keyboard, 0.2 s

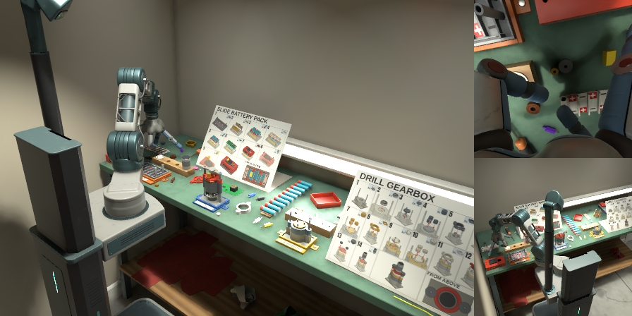R -391 738 1730, 1 100 1, 7 -1 100, 22, tips 0 -21 128, 124 0 138, 0 21 127, -124 0 138. Base. Camera 791, 1 41 91, 100 -1 0

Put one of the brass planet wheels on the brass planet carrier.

> a11 s8 e5 x1
